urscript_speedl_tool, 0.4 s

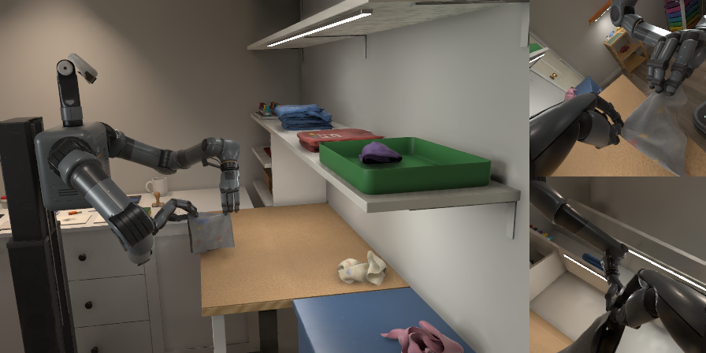R -269 480 1597, 86 31 40, 29 -95 13, 0, tips 15 39 124, 24 49 124, 6 52 125, -13 48 121. L -149 479 1624, 0 100 2, -11 -2 99, 0, tips 19 -59 116, 25 -65 123, 6 -43 123, -13 -53 121. Base. Camera 1463, -1 22 98, 100 4 0

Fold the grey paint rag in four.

speedl(in_tool([-0.027, 0.049, -0.026, 0.00, 0.00, 0.00]), a=5) # right
rq_move(255) # right
set_thumb([0.000, 0.000, 0.000]) # right
set_index([0.000, 0.000, 0.000]) # right
set_middle([0.000, 0.000, 0.000]) # right
set_ring([0.000, 0.000, 0.000]) # right
speedl(in_tool([0.001, -0.031, -0.057, 0.00, 0.00, 0.00]), a=5) # left
rq_move(255) # left
set_thumb([0.000, 0.000, 0.000]) # left
set_index([0.000, 0.000, 0.000]) # left
set_middle([0.000, 0.000, 0.000]) # left
set_ring([0.000, 0.000, 0.000]) # left
set_base([0.000, 0.000, 0.000])
